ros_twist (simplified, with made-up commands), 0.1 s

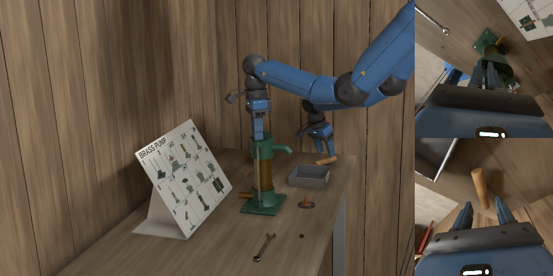R 462 -417 847, -20 -28 -94, 82 -57 0, 52. L 602 53 1041, -1 -1 -100, 51 -86 0, 12. Base. Camera 141 1584 1497, 37 -89 -27, -93 -37 -6

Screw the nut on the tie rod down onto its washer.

right_twist: {linear: {x: 0.000, y: 0.000, z: 0.000}, angular: {x: 0.00, y: 0.00, z: 0.00}}
right_gripper: {position: 0.052}
left_twist: {linear: {x: 0.000, y: 0.000, z: 0.000}, angular: {x: 0.00, y: 0.02, z: -1.99}}
left_gripper: {position: 0.010}
cmd_vel: {linear: {x: 0.000, y: 0.000}, angular: {z: 0.00}}
